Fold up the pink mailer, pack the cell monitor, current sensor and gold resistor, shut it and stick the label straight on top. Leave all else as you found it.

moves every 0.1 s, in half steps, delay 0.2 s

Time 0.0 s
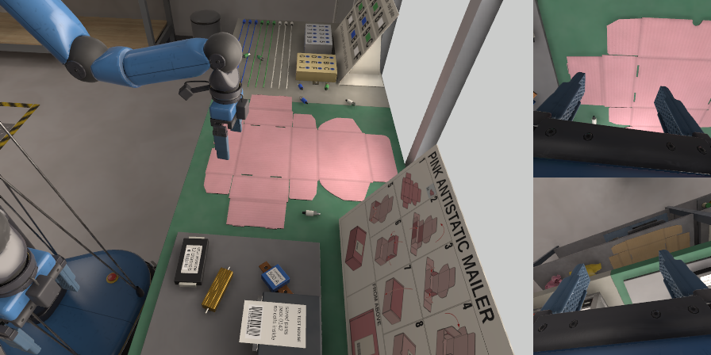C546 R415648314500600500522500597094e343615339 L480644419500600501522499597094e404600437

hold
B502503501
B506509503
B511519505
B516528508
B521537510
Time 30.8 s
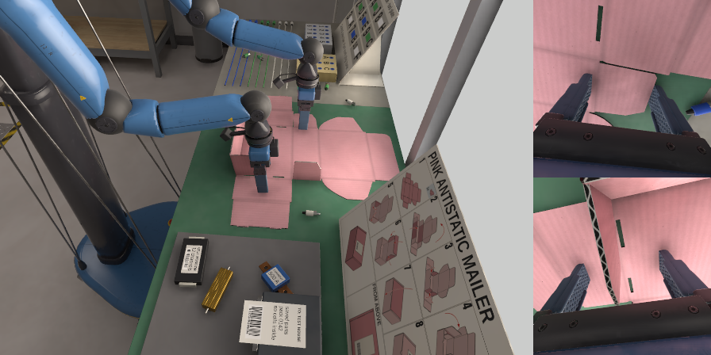C546 R502681426510600500506500600094e418619414 L532681491499600496506504600078e458601507

L504492489
L504486487
L501482486496500501500
L501476484494500501500
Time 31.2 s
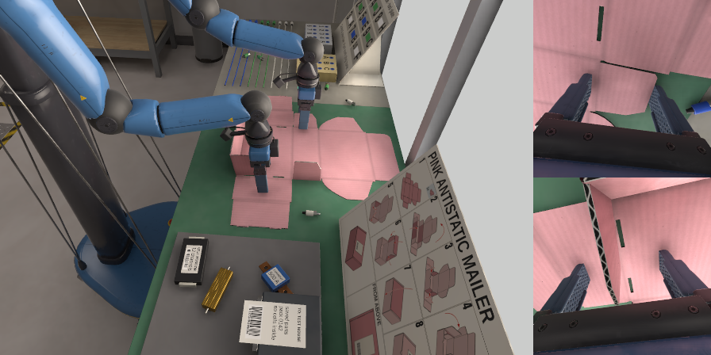C546 R502681426510600500506500600094e418619414 L533680490499600496506504600078e458601507

L500472480492500501500
L502470475488500502500
L501468469482500501500
L500468464478500502500
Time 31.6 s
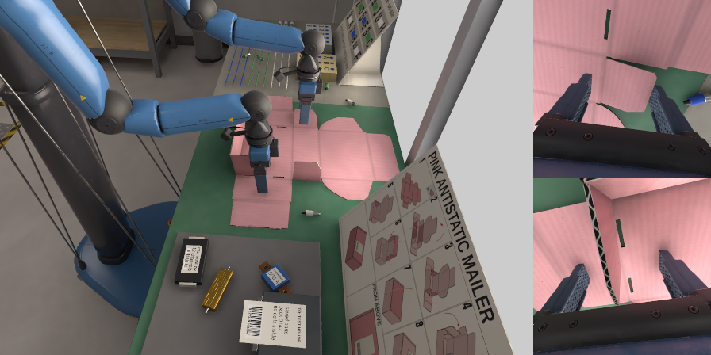C546 R502681426510600500507500600094e418619414 L533673489499600493506507600078e456602507

L501474459478502502500
L499484449480502504500
L499494437484500503500
L499512425492500501500
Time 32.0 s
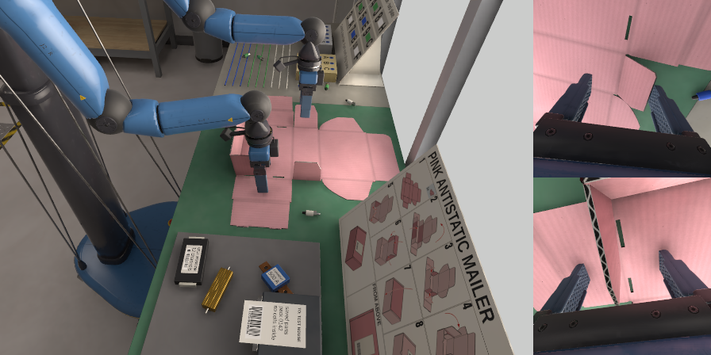C546 R502681426510599500507500600094e418619414 L532665483499598481506519598078e456603508

L498534421
L499560423498502502500
L499578437
L503572459498500500500
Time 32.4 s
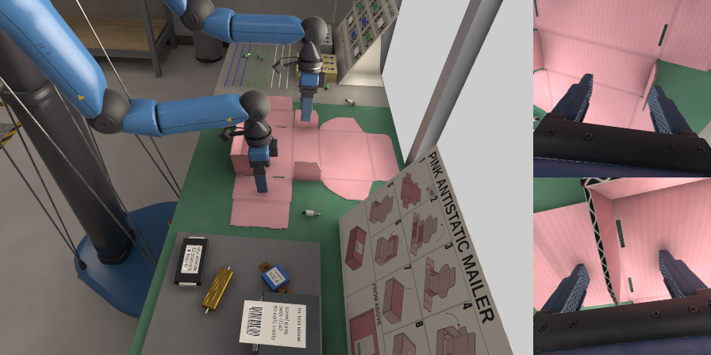C546 R502681426511599500507500600094e418619414 L531662467499598479506521598073e457600500

L506546475500500498500
L501532484
L501522492500500500500
L503514495
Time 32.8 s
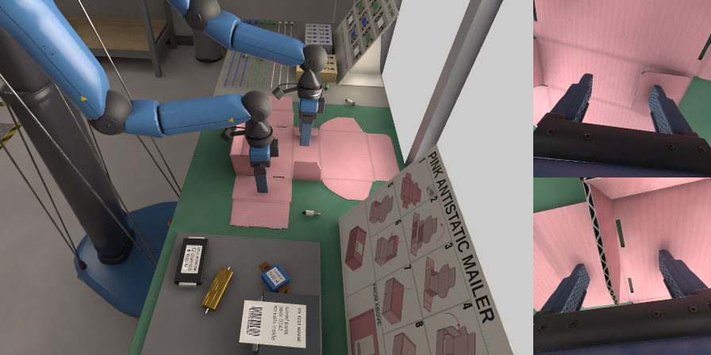C546 R502681426509600500507500600094e418619414 L531676460498598481506519598076e460596496

L506510499
L504496501500500500500
L506478509504500499500
L507458529510500500500
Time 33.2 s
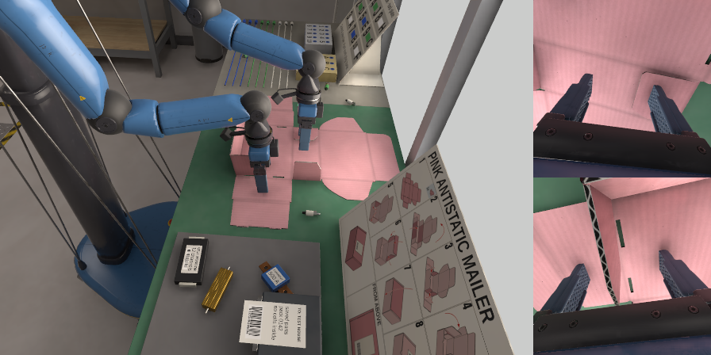C546 R502681426510599500507500600094e418619414 L531677459498598482506519598076e460596496

L506448548514500500500
L506462558514500500500
L512480559514500500500
L542504551511500494500
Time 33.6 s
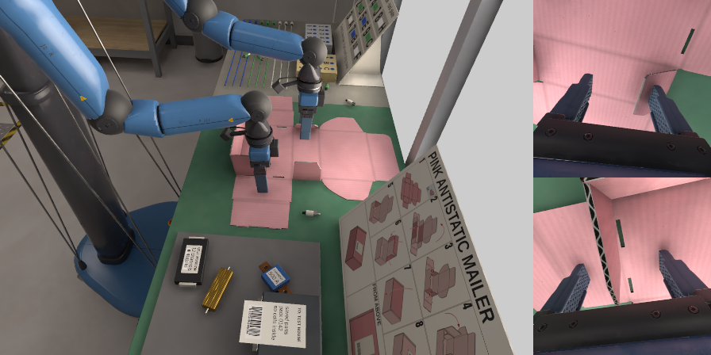C546 R502681426510600500507500600094e418619414 L531667467500599489506511599076e456600499

L571524542508500486500
L582532538507500482500
L578532537507498482500
L551520521504500489500
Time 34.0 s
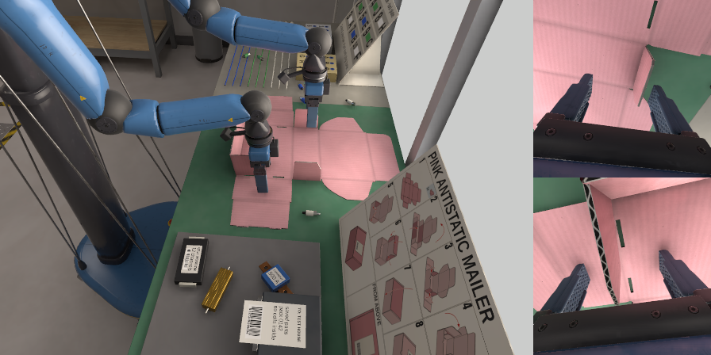C546 R502681426510600500507500600094e418619414 L541669478506600497507503600076e463594501

hold
L506502501
hold
L504504499500500500460
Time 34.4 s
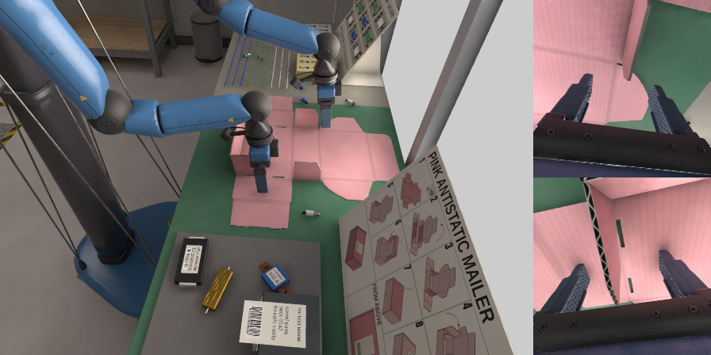C546 R502681426510600500507500600094e418619414 L549672482513599499507500600076e468589501

L504504497500500500460
L504504497500500500460
L504504499500500500460
L506504499500500500460
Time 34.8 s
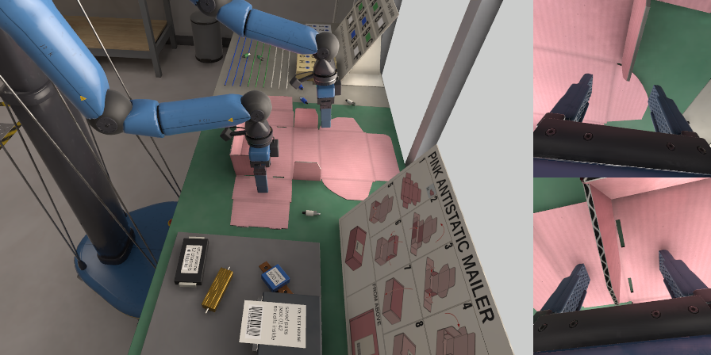C546 R502681426510600500507500600094e418619414 L549672482514599499507500600067e468590501

L506504499500500502460
L504502499500500502470
hold
hold
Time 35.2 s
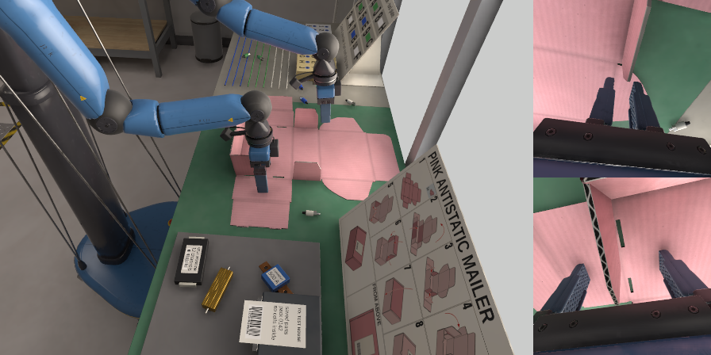C546 R502681426510600500507500600094e418619414 L549672482513599499507500600009e468589501

hold
hold
L498504498500500498500
L492504499
L490498500502500498500
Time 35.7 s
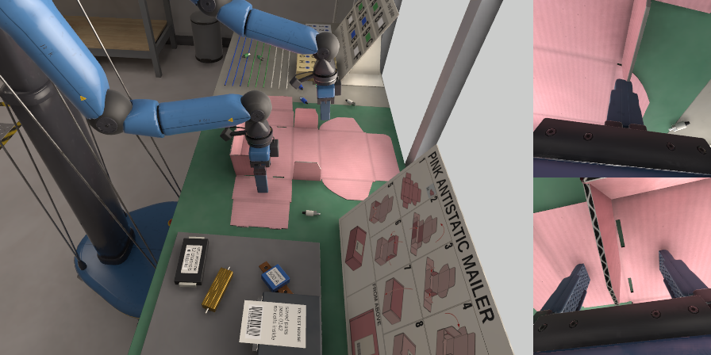C546 R502681426510600500507500600094e418619414 L549672482513599499507500600000e467591501

L490486500501500496500
L484480499499500492500
L478474500498500490500
L468472502500500490500
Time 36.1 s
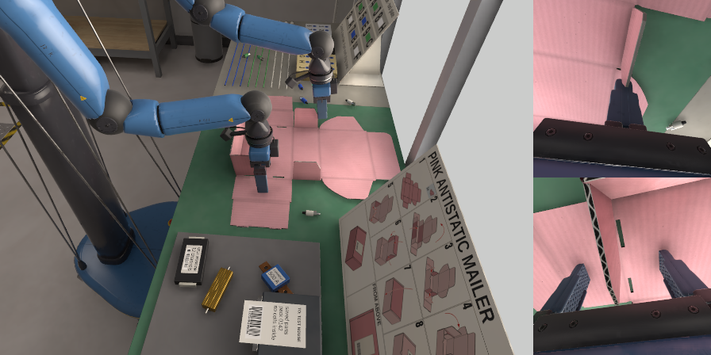C546 R502681426510600500507500600094e418619414 L546669482517599499507500600000e458600503

L460472501500500490500
L449480501500500490500
L443490502500500490500
L441500502500500490500
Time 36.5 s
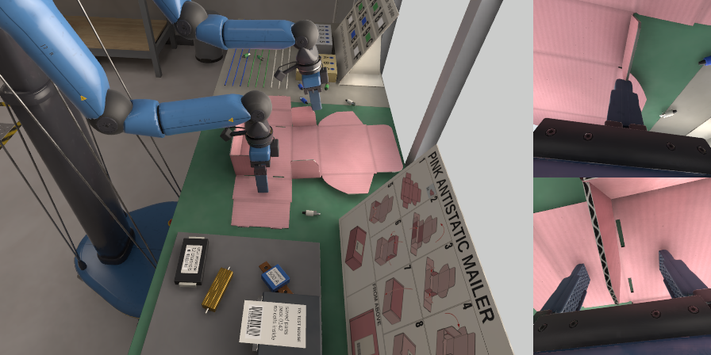C546 R502681426509600500505500600094e418619414 L539661483528596498506500600000e444610505

L442508504500500490500
L446516504499500492500
R500522498500502498500 L454522502499500494500
R500498500498502488500 L464528502501500496500
